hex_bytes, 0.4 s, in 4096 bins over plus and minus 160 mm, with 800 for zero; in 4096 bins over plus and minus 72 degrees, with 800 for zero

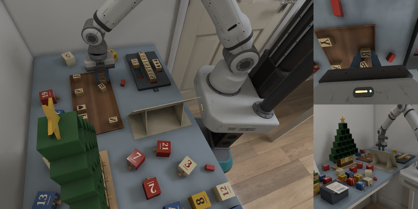R -175 572 555, 0 100 0, 94 0 35, 29. Base. Camera 601, 9 79 60, 99 -11 0

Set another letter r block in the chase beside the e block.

8007FE7B1800800800FFF800800800
